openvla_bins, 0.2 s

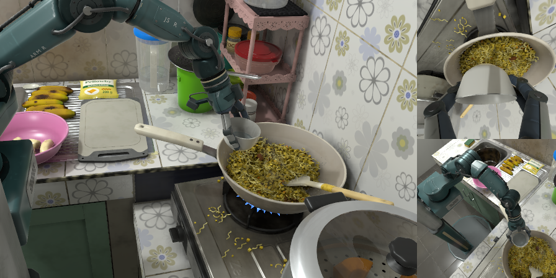R 72 -11 901, 41 81 42, 27 -55 79, 68, tips 0 -43 122, 10 39 123, -10 39 123. Camera 1495, 8 -81 -58

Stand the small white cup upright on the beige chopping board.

129 128 127 124 136 116 127 128 128 128 128 128 128 128 128 128
